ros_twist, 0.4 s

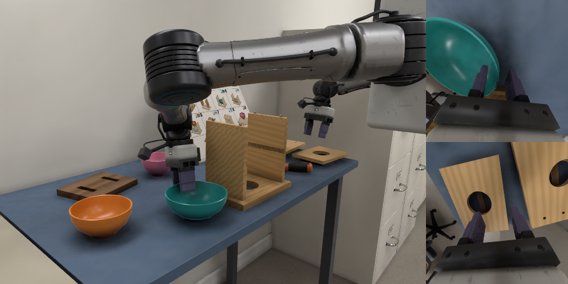R 366 -349 93, 6 25 -97, 98 -22 0, 52. L 468 297 52, -22 10 -97, 87 -42 -24, 36. Base. Camera -71 915 368, 57 -79 -24, -81 -59 1

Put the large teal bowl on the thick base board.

right_twist: {linear: {x: 0.000, y: 0.000, z: 0.000}, angular: {x: 0.00, y: 0.00, z: 0.00}}
right_gripper: {position: 0.052}
left_twist: {linear: {x: -0.002, y: 0.000, z: -0.006}, angular: {x: 0.00, y: 0.00, z: 0.00}}
left_gripper: {position: 0.000}
cmd_vel: {linear: {x: 0.000, y: 0.000}, angular: {z: 0.000}}
